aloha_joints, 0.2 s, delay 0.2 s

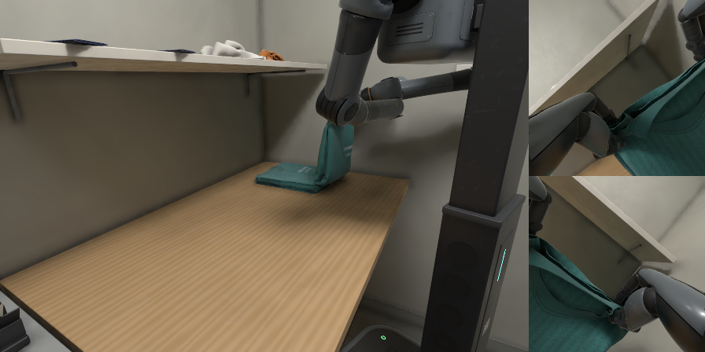R joints -25 51 -10 122 26 -10 16, 500 -301 1114, 52 19 -83, 78 29 56, 1, tips 15 36 124, 24 53 125, 6 54 127, -12 44 119. L joints 25 -2 -81 85 -46 -107 97, 430 -110 1110, 52 20 -83, -78 -29 -56, 3, tips 16 -34 124, 24 -54 126, 6 -54 126, -13 -48 121. Torso joints 908. Base. Camera -285 817 1251, 74 -60 -31, -64 -77 -3
[0.439, -0.029, -1.417, 1.479, -0.802, -1.866, 1.691, 0.03, 0.016, -0.034, 0.124, 0.024, -0.054, 0.126, 0.006, -0.054, 0.126, -0.013, -0.048, 0.121, -0.444, 0.893, -0.172, 2.125, 0.454, -0.177, 0.271, 0.01, 0.015, 0.036, 0.124, 0.024, 0.053, 0.125, 0.006, 0.054, 0.127, -0.012, 0.044, 0.119, 0.908, 0.000, 0.000, 0.000]

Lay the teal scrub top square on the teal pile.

[0.433, -0.011, -1.386, 1.438, -0.813, -1.800, 1.714, 0.00, 0.023, -0.075, 0.101, 0.022, -0.025, 0.111, 0.006, -0.039, 0.118, -0.012, -0.048, 0.120, -0.359, 0.853, -0.225, 2.047, 0.450, -0.168, 0.254, 0.00, 0.023, 0.078, 0.101, 0.022, 0.029, 0.113, 0.006, 0.036, 0.117, -0.012, 0.042, 0.118, 0.908, 0.000, 0.000, 0.001]
